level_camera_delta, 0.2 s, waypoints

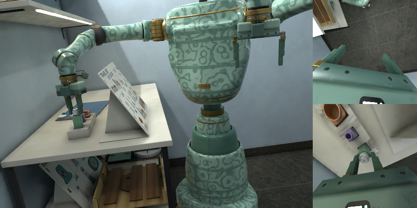R -364 262 934, 0 100 0, 96 0 -29, 36. L 298 114 729, 0 100 0, 91 0 -40, 110. Base. Camera 369, -3 28 96, 99 11 0

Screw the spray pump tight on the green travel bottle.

R500500501500460500505 L500500500 B500500500
